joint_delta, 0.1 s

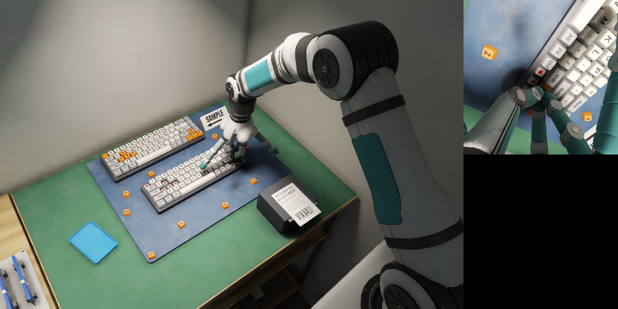R joints 13 47 90 0 42 9, 638 -130 58, 1 0 -100, 93 -37 1, 0, tips 0 -8 148, 113 -37 129, 5 5 150, -7 5 151, -112 -36 130. Torso joints 764. Base. Camera 107 382 895, 48 -45 -75, -63 -77 5

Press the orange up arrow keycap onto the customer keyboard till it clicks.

R499525489497494486501t500509495i494502505m494494495r509493495l508502507 T499
